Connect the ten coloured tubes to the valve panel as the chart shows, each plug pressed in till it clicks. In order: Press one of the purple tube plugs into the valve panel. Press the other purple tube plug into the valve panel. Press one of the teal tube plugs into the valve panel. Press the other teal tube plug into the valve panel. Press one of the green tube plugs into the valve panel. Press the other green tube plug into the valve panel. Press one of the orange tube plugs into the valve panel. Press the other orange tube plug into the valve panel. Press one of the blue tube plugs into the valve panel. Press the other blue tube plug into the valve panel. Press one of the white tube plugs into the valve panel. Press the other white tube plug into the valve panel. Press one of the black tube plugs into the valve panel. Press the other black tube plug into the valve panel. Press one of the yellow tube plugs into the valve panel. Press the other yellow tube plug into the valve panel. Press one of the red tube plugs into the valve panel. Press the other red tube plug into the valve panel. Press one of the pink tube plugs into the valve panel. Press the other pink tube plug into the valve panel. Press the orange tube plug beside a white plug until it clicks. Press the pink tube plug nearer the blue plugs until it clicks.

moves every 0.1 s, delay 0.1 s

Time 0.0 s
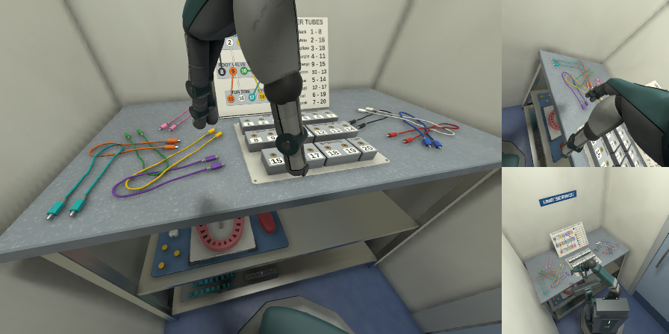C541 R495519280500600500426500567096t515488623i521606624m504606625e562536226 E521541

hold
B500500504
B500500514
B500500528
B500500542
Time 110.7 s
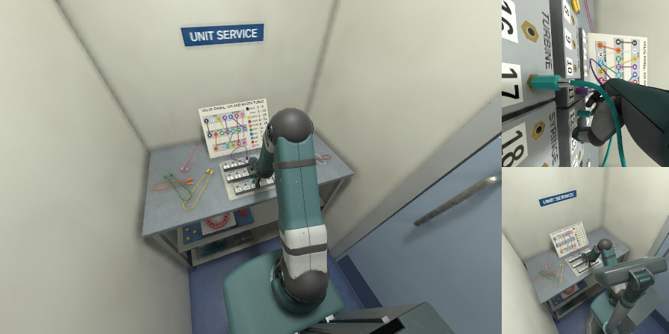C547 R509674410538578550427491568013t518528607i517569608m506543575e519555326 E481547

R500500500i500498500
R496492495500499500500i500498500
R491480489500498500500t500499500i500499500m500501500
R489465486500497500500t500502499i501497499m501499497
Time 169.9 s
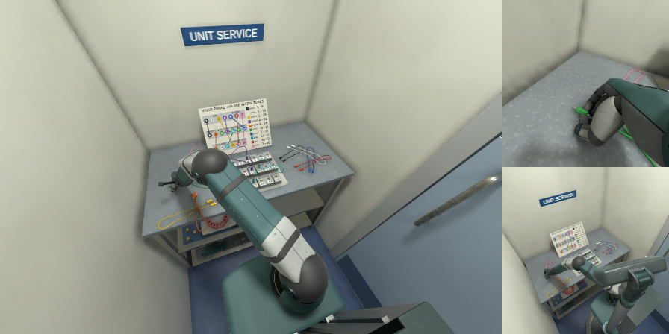C547 R390685380455588487472500596002t518534605i519557607m506543573e472578319 E481547

Rt501505498i501494497m500500497
Rm500500497
Rt501505498m500500497
Ri501493497m500500497
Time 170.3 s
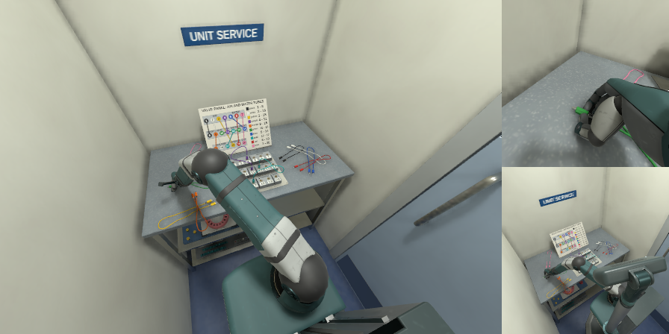C547 R390685380455588487472500596001t518535605i519557607m506544569e472578319 E481547

R500497500t501506498m500500497
R500485500t501509496i502490495m500500497
R501470501i502490494m500500497
R505452502501499499500t501510496i502489494m500500497
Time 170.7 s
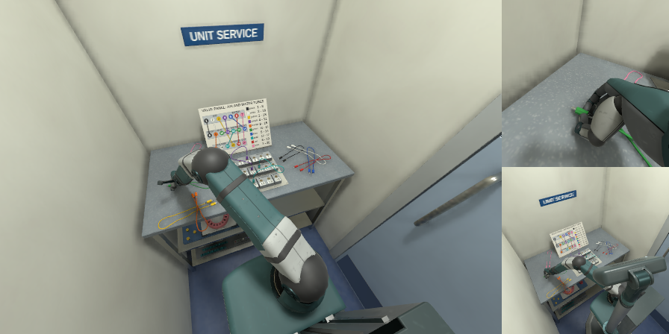C547 R390681380455588487472500596000t518535606i519556608m506544566e473577318 E481547

R512442503503498497500m500501498
R526443506507495495500
R539450508510492491500m500501499
R547455511512490489500
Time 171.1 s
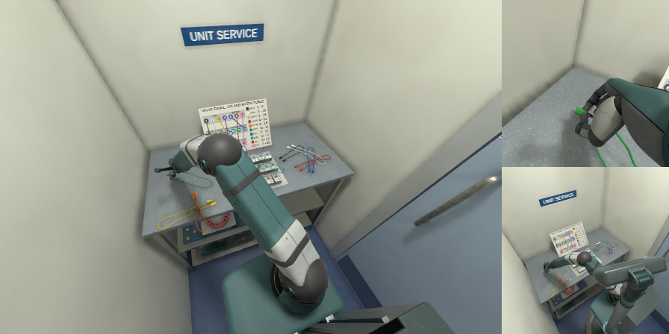C547 R398659383460591491467495594001t517535606i519556608m506544563e481563313 E481547

R550458512513490488500
R552460512513490487500
R553461512513490486500
R554463513513490486500
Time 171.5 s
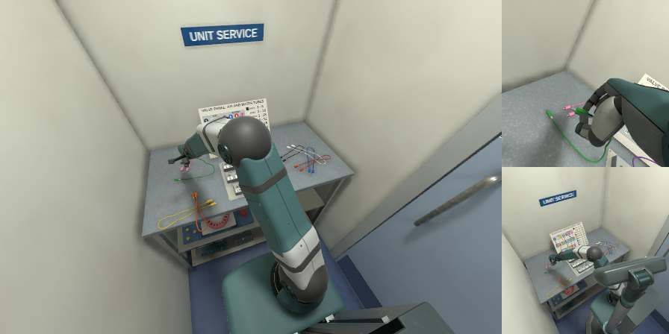C547 R419642388476597505452484587001t517535606i519556608m506545563e495549307 E481547

R556468514513491485500
R560478515513490483500
R563489515513490482500
R565496516513490481500
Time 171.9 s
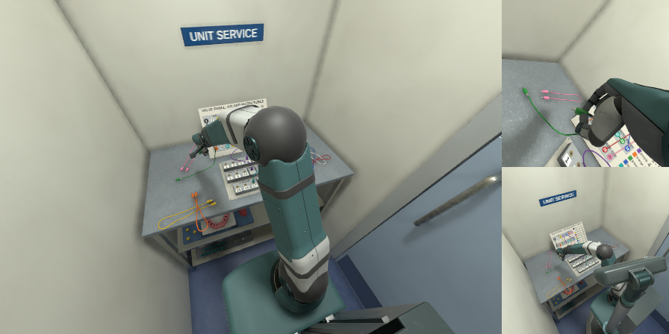C547 R443631394496598522437481575001t517535606i519556608m506545563e507541300 E481547

R565499517513491480500
R566501517512491479500
R566503516511492479500
R563509516510493480500
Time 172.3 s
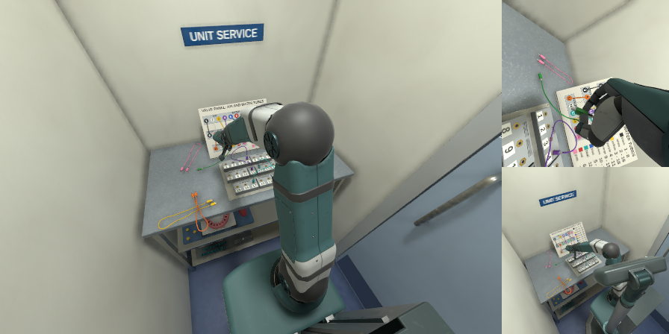C547 R470630401518590540423488563001t517535606i519556608m506545563e515538297 E481547

R557518514508493481500
R540533510505496486500
R523545506503498493500
R510552503
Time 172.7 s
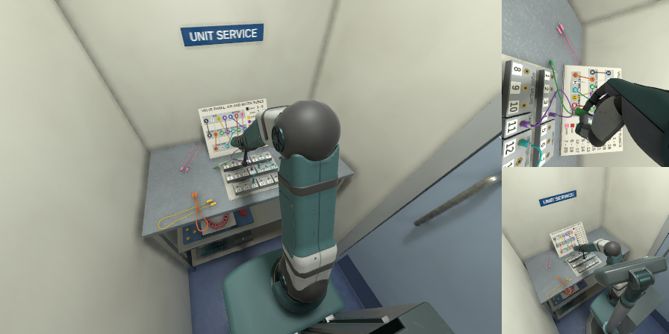C547 R489640406533580550417499556001t517535606i519556608m506545563e518538300 E481547

R504552501
R501544500
R500532500
R500517500
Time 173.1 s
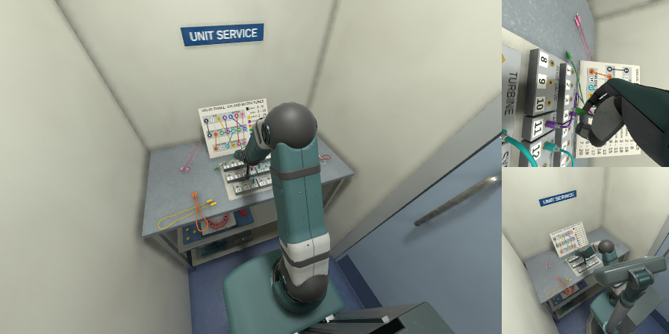C547 R491659406534579551417500556001t517535606i519556608m506545563e515545313 E481547

hold
hold
R500500499
hold
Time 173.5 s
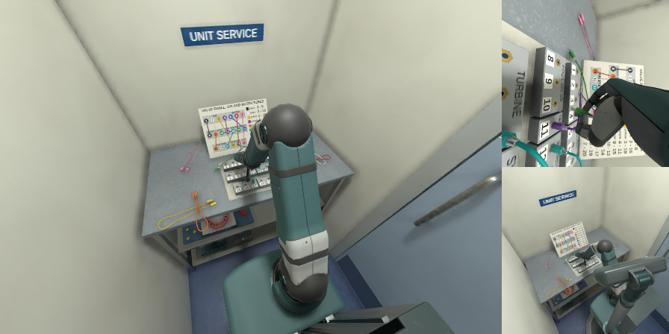C547 R491662406534579551417500556001t517535606i519556608m506545563e514547316 E481547

R500502500
R499510500501500501500t502508497i502491494
R498518499502501502500
R497522499502501503500t502507498
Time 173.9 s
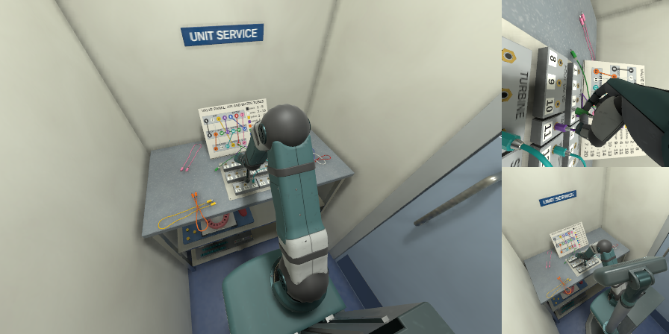C547 R491665406533579552417499556001t517535606i519556608m506545563e514548317 E481547

R498520498502501503500i501492495
R499515499
R499510499t502507497
R500505500
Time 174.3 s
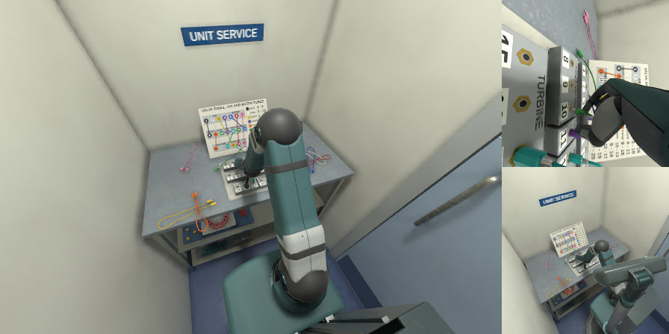C547 R490672406532579553418495557001t517534607i519556608m506545563e512553322 E481547

R500503499
R498502497t503506498i501493496
R496501494500499500500
R496501493
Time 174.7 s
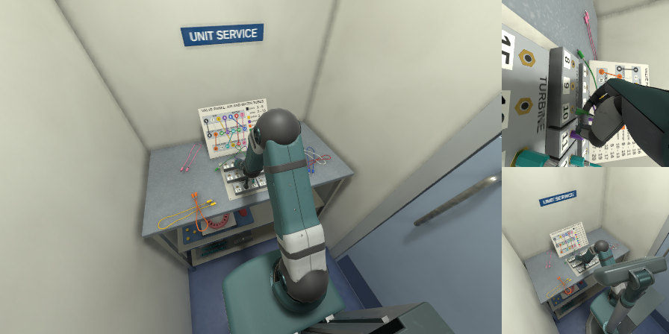C547 R489672406531579553418494557001t516534606i519556608m506545563e511553323 E481547

R497501493500499500500
R498502496
R499502498t502507496
hold
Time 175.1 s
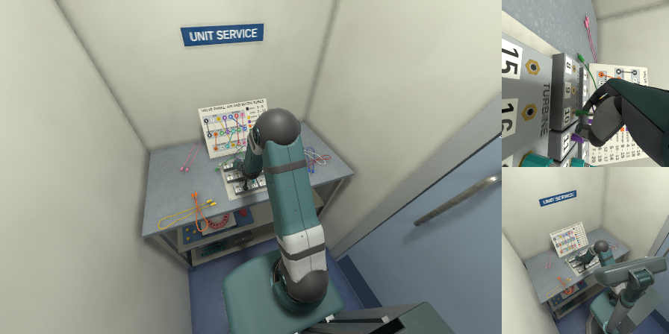C547 R488672404530578554417494556002t517534607i518556608m506545563e511553322 E481547

hold
R500501498501500501500t502510496i502491495m500500501
R501501498503501502500t503516491i504485490
R501502498t504522486i505479485
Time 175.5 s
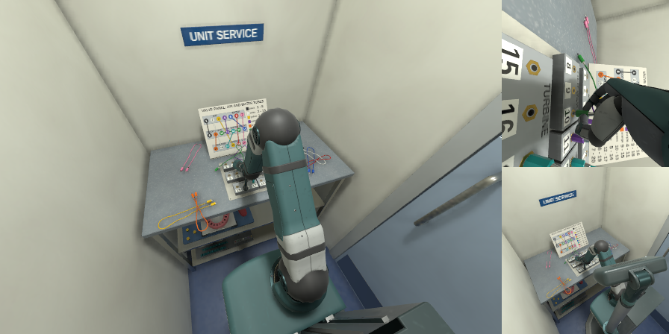C547 R488672404530578555417492556002t517534607i518556608m506545563e511553322 E481547

R501504498t504523485
R500506498
R501507498
R501508498i505478484m500500499
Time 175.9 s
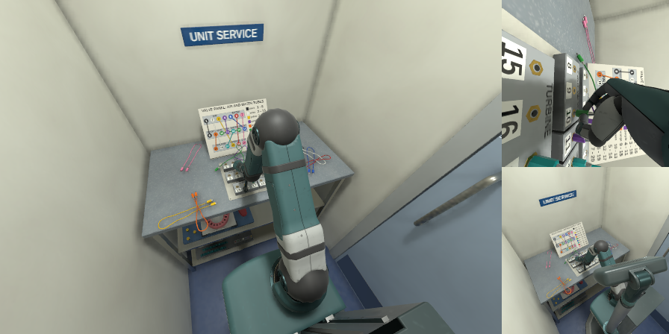C547 R488673404529577556418490556001t516535607i518557609m506545563e511554323 E481547

R501510498
R501511498
R501509498
R501507498
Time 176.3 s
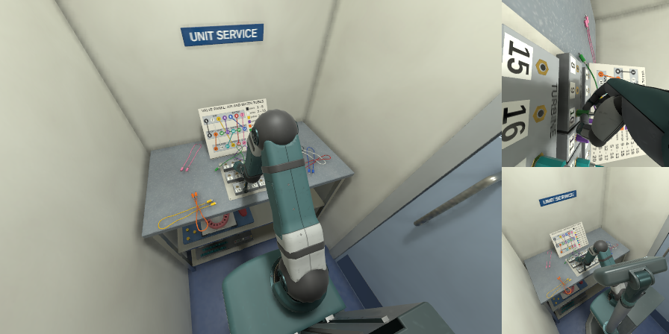C547 R488674404529577557418490556001t516535606i518557609m506545563e510555324 E481547

R501507498499500500500
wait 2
R501504498
R501502498t505522486
R501501499t504516491i504484488m500499503
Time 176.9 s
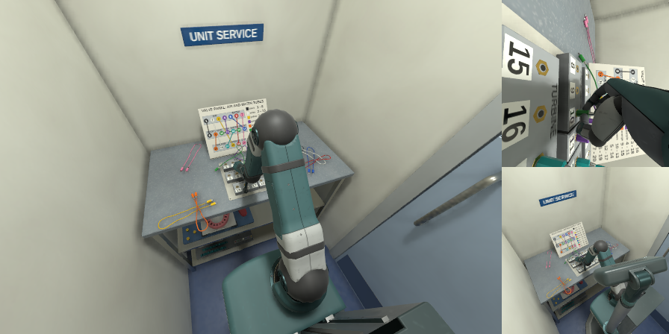C547 R488674403529577556418490556001t516535606i518557609m506545562e510554323 E481547

Rt502504497i501498495m500498507
Rt501494500i499507498m500500508
Rt502492501i499509499m500501508
R500500499t502491502i499509500m500501509
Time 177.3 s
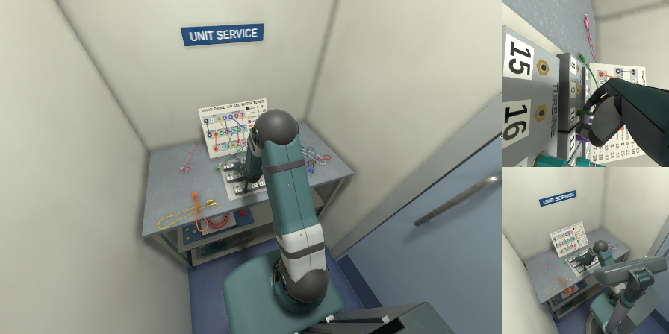C547 R488674403529577556418491556003t517534605i518560607m507544568e511554323 E481547

Rt500496501i499504501m500499507
Ri500501500m499500505
Ri500499500m499501504
hold
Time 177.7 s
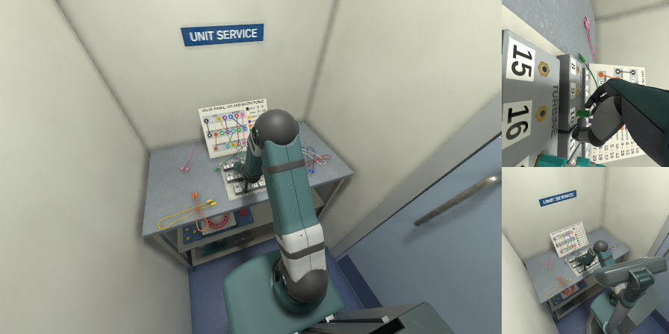C547 R488674403529577556418490556012t517528607i517566608m506543574e511554323 E481547

hold
hold
hold
hold
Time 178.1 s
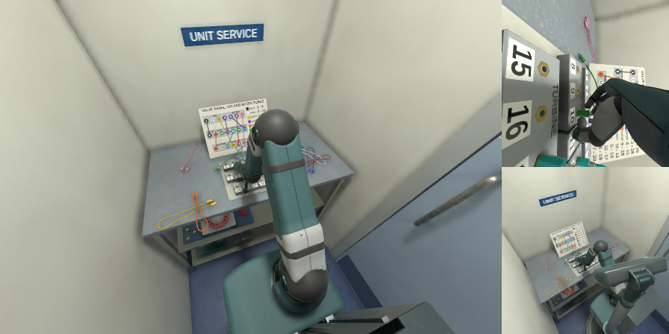C547 R488674403529577556418490556012t517528607i517566608m506543575e511554323 E481547

R497492494500499500500m500501502
R493480487500498500500
R491467484500497500500m500500499
R492457486t500499500i500501500m500500498
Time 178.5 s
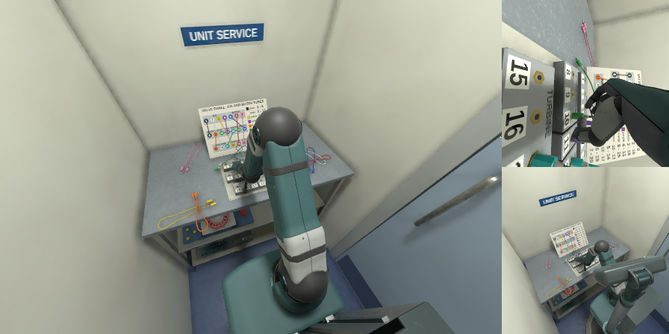C547 R487668399528577557417490554013t517528607i517566608m506544577e511551319 E481547

R496448492499499500500
R497443498498500501500t500497500i500503500
R488444505494504506500
R475452511488508512500
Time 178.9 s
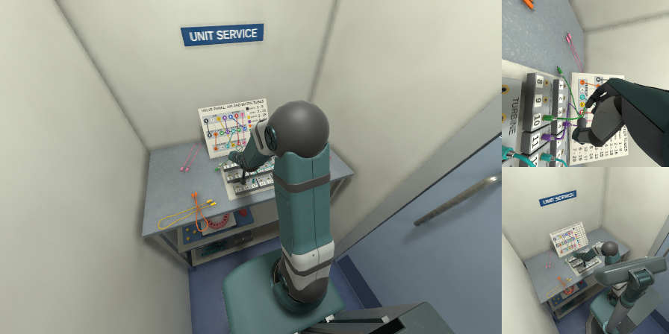C547 R484647397526579556416490554015t517526607i517568608m506544575e516540303 E481547

R461473518482514518500
R452496521478519522500
R454522519479519520500
R461539516482517515500
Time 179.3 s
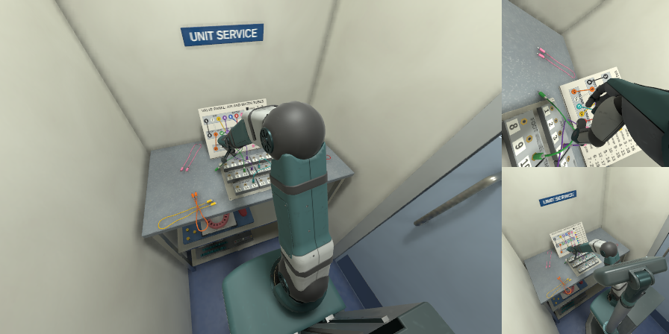C547 R468639403512595528433487573017t517525607i517569608m506544575e514540302 E481547

R469551512486514511500
R474555510489512509500
R476556508491511508500
R478553507492510507500
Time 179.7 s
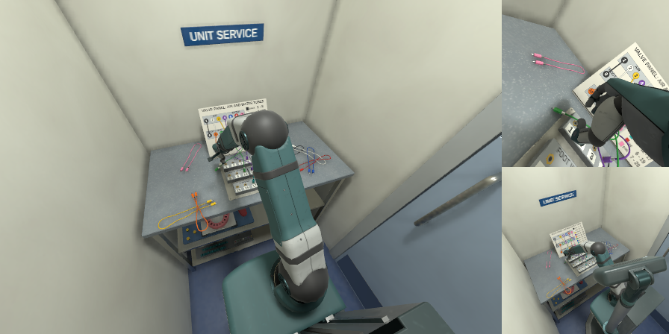C547 R455660407501600506451495587017t517525607i517569608m506544575e504552317 E481547

R484543506493508506500
R489530504496506504500
R494515502498503502500
R498505500
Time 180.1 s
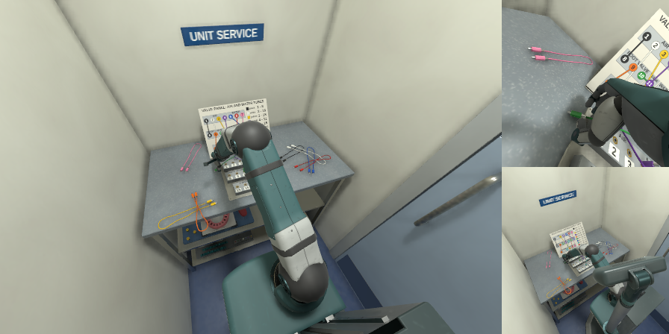C547 R448676409494600497461500592017t517525607i517569608m506544575e497564327 E481547

hold
hold
R500508506502496497500t500502500i500499500
R500517512503492494500t500503499i500497499m500500499
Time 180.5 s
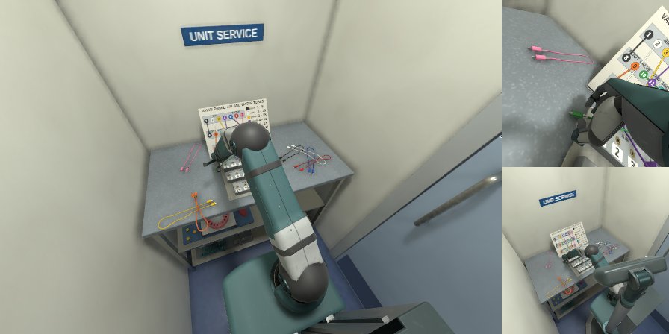C547 R448676409494600497460500592017t517525607i517569608m506544575e497565328 E481547

R500522511503493495500i500497500
R500519505i500498499
R500511500t500501500i500499500
Ri500498499
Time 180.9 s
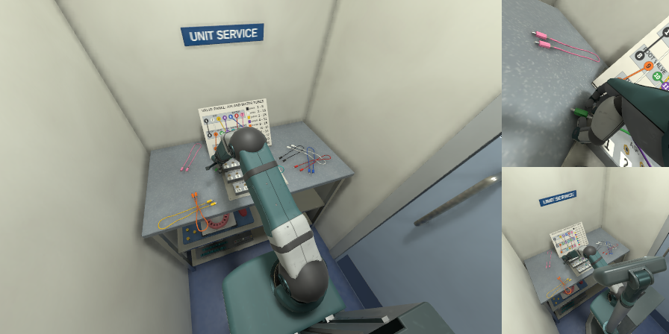C547 R448684412500600500454500589013t517528606i517567607m506544574e495571332 E481547

R500501500t500499500i500500501m500500501
Rt500501500i500498500m500499500
Rt500504500i500496501m500500501
Rt501504500i501495500
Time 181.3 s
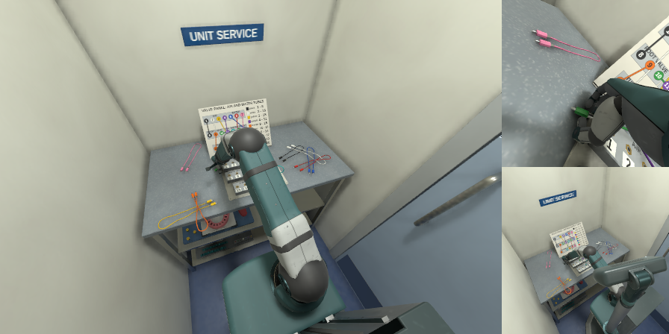C547 R448685413499600500454500589012t517528606i517566608m506543574e495572332 E481547

Rt501504500i501495500
Rt500498500i500495500
Ri500495500
Ri501495500
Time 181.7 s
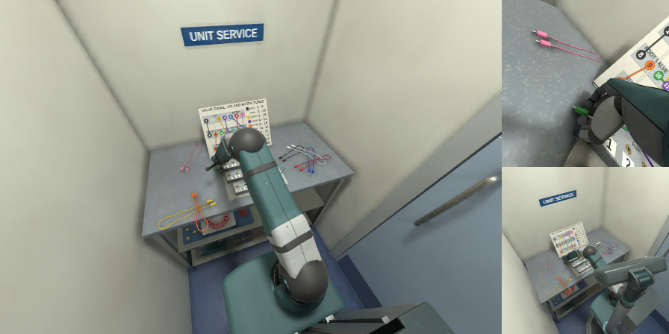C547 R448685413499600500454500589007t518530607i518560608m506544574e495572332 E481547

Ri501495500
Ri500495500
Ri500495500
Ri500495499
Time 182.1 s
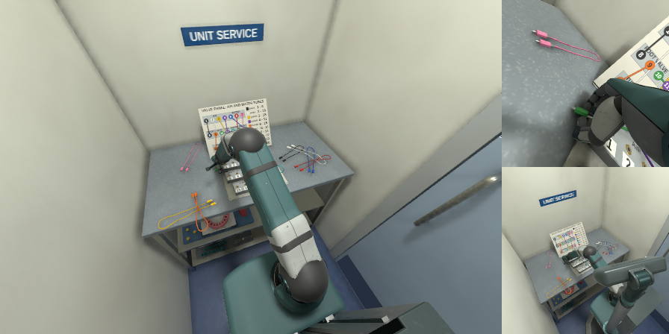C547 R448685413499600500454500589006t517528606i519554608m506544574e495572332 E481547

Ri501495499
Rt500501500i500499499
Rt501504499i501497498m500500498
Rt501506498i501496497m500500497
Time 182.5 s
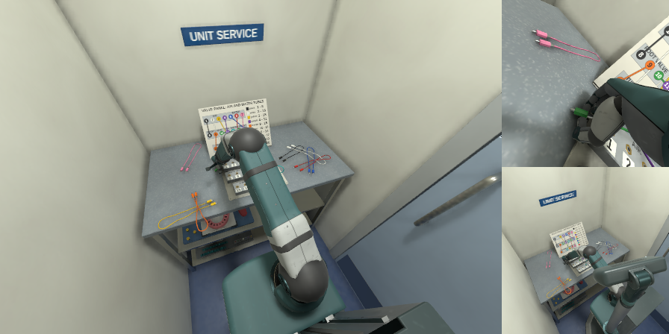C547 R448685412499600500454500589004t517528607i519551608m506544574e495572332 E481547

hold
Rt500505498i500495497m500500497
Ri501494497m500500497
Rt500505498m500500497
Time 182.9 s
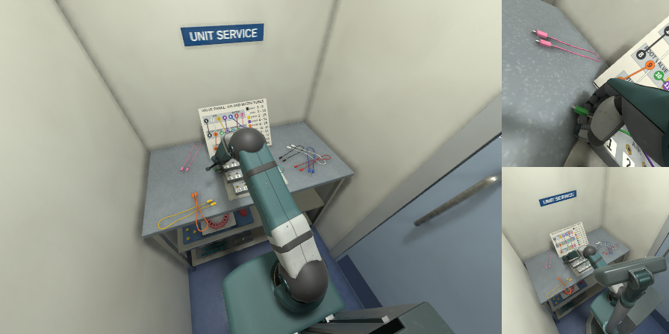C547 R448685412499600500454500589001t518532607i519552608m506544571e495572332 E481547

Rm500500497
Rt500505497i501492496m500500497
Rm500500497
Rm500500497
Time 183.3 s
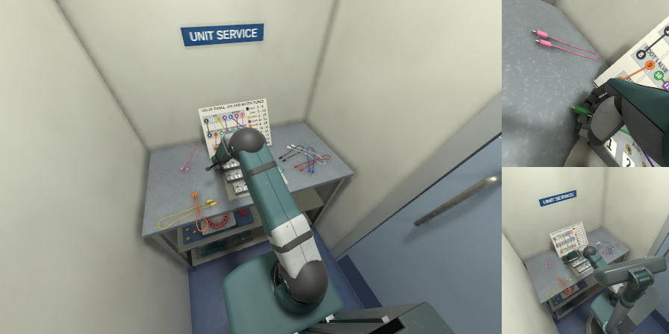C547 R448685413499600500454500589000t518533607i521552609m506544568e495572332 E481547

Rt500505497i499491495m500500497
Rm500500497
Rt501505497
hold
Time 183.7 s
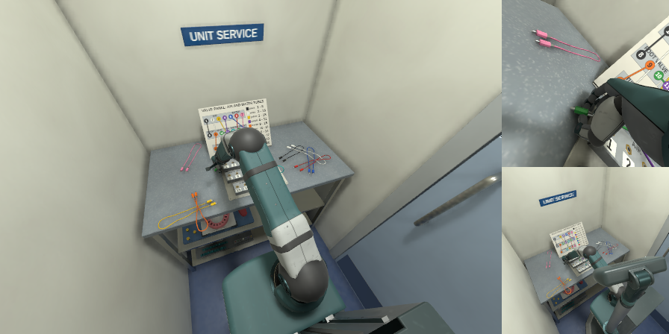C547 R448685412499600500454500589000t517533607i520552609m506544564e495572332 E481547

Ri501491494m500501499
Rt500503499i500496496m500500502
Rt500498499i499506498m500500506
Rt499495500i498513499m500497509
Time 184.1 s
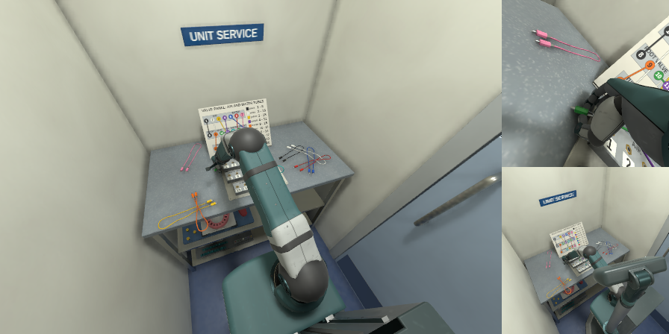C547 R448685412499600500454500589000t518533607i519553608m506545564e495572332 E481547

Rt500494500i499513500m500499505
Ri499510500m500500503
Rt500498499i499504500m500501505
Rt500500499i499500500m500501506
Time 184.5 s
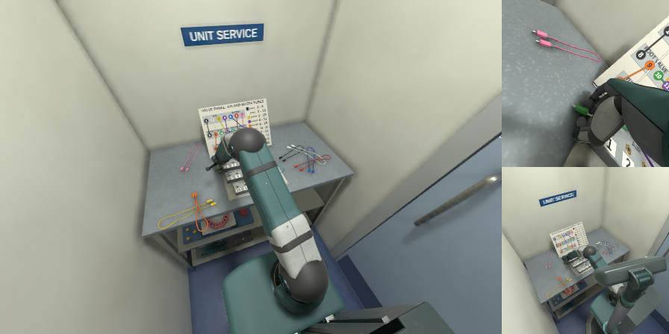C547 R448685413499600500454500589013t517527607i518566608m506543571e495572332 E481547

Rm500501506
Ri500499500
hold
hold
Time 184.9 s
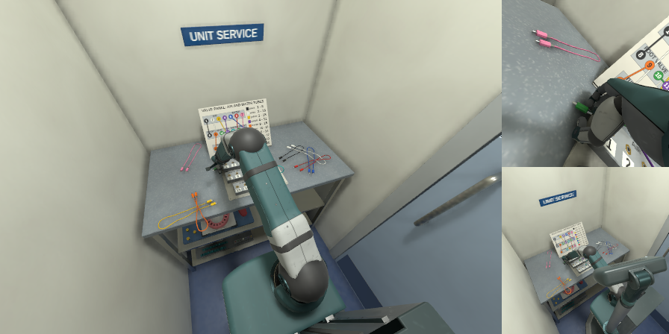C547 R448684413499600500454500589013t517528606i517566608m506544576e495572332 E481547

R500488500m499500500
R500477500m500500499
R500472499
R500476499m500500498
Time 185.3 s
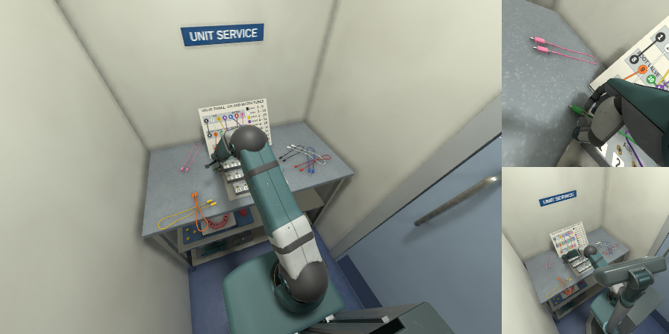C547 R448678413499600500454499589013t517528606i517566608m506544576e496569331 E481547

R500485500
Ri500501500
hold
hold
